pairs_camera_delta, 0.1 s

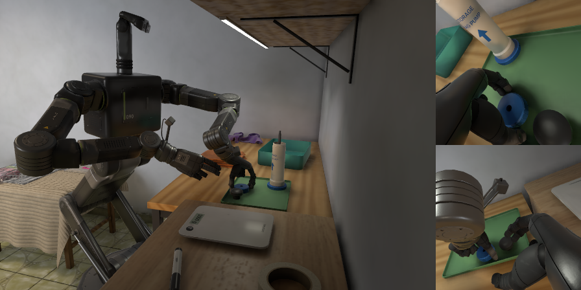R -32 80 1033, 54 39 74, 76 16 -64, 64, tips 15 7 125, 24 86 125, 6 86 126, -10 40 66, -21 39 60. L 88 156 1119, -1 97 24, -86 12 -50, 68, tips 15 -5 125, 24 -88 125, 7 -88 126, -10 -41 66, -21 -39 60. Base. Camera 437, 1 -97 -24

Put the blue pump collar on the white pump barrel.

R: position x=+0 y=+0 z=+0 rotation rx=-0.1 ry=+0.0 rz=+0.0 grip=-1 thumb thumb_x=+0 thumb_y=+0 thumb_z=+0 index index_x=+0 index_y=+0 index_z=+0 middle middle_x=+0 middle_y=+0 middle_z=+0 ring ring_x=+0 ring_y=+0 ring_z=+0 little little_x=+0 little_y=+0 little_z=-1 | L: position x=+0 y=+0 z=+0 rotation rx=-0.1 ry=+0.0 rz=-0.1 grip=-1 thumb thumb_x=+0 thumb_y=+0 thumb_z=+0 index index_x=+0 index_y=+2 index_z=+0 middle middle_x=+0 middle_y=+3 middle_z=+0 ring ring_x=+0 ring_y=+0 ring_z=+0 little little_x=+0 little_y=+0 little_z=+0
